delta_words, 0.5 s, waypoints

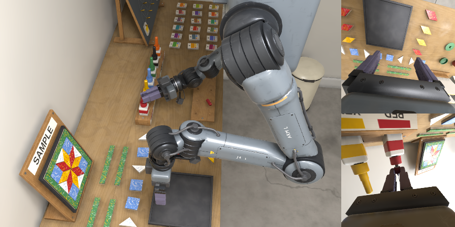R -101 999 992, -92 21 -33, 33 0 -94, 15. L -19 910 536, 0 100 0, -11 0 -99, 94. Base. Camera 1119, 0 74 67, 100 0 0

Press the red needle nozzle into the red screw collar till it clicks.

R down 6 tipaway 0 close 15 B500500500
